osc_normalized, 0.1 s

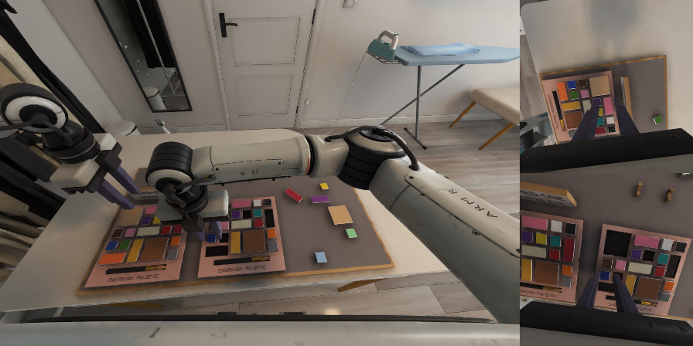R 316 129 854, 0 0 -100, 9 -100 0, 32. L 395 347 904, 0 0 -100, 100 8 0, 36. Base. Head 0 50. Camera 147 0 1303, 64 0 -77, 0 -100 0

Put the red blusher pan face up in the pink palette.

[0.042, -0.068, 0.022, 0.001, -0.001, 0.059, 0.43, 0.000, 0.000, 0.000, 0.000, 0.000, 0.000, 0.43, 0.000, 0.000, 0.000, 0.000, 0.000]
